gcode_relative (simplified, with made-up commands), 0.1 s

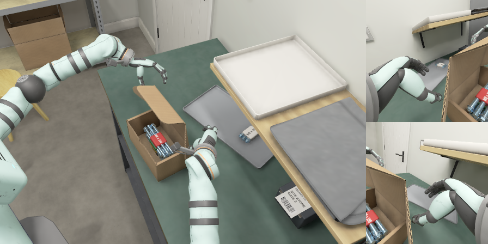R 662 -96 1024, 15 61 -78, 96 9 25, 59, tips 13 3 104, 18 74 105, 3 75 105. L 715 179 1024, -8 -62 -78, -87 42 -25, 59, tips 13 -3 105, 18 -75 105, 3 -75 105. Base. Camera 197 -520 1856, 44 47 -77, 74 -68 1

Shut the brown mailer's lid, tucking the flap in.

T1 G91 G1 X-6.3 Y9.5 Z-0.3 A0.0 B0.0 C0.0 S59.3
T2 G91 G1 X-9.2 Y-7.1 Z-0.4
